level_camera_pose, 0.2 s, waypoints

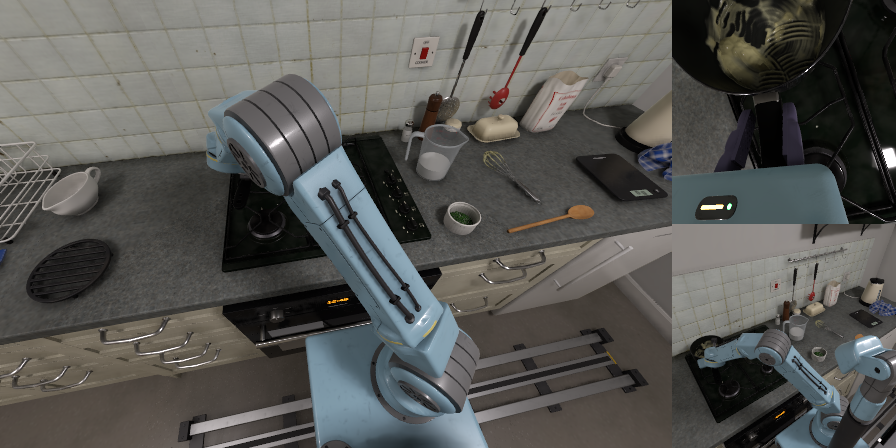R -228 484 575, 0 77 64, 100 -1 1, 33. Base. Camera 597, 0 79 61, 100 0 0
R443621394500577564600499501033 B500500500

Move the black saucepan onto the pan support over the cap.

R442621394500577564600499501031
